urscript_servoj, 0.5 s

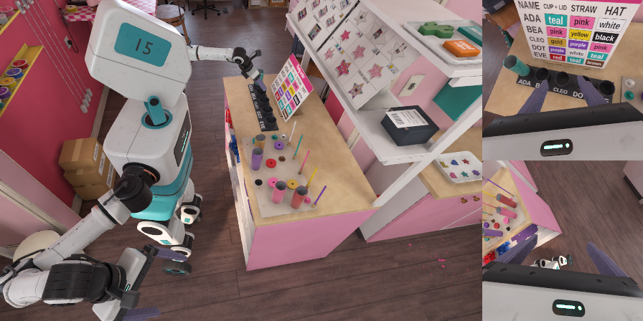R joints 95 127 -49 120 -56 104 -150, 210 -466 1191, 42 19 -89, -33 -88 -34, 128. L joints 87 103 -82 109 -111 68 44, 419 622 1043, 47 33 -82, 57 -82 0, 76. Torso joints 401. Base. Camera 378 -573 1878, -2 61 -80, 100 9 4
servoj([1.6651, 2.2109, -0.8577, 2.0948, -0.9728, 1.8169, -2.6202]) # right
rq_move(0) # right
servoj([1.5177, 1.8044, -1.4334, 1.9014, -1.9459, 1.1905, 0.7737]) # left
rq_move(103) # left
set_torso([0.401])
set_base([0.000, 0.000, 0.0000])

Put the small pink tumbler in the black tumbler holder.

servoj([1.4673, 1.6541, -1.3861, 2.1327, -2.0440, 1.3113, 1.0530]) # left
set_base([0.000, 0.000, -0.0002])
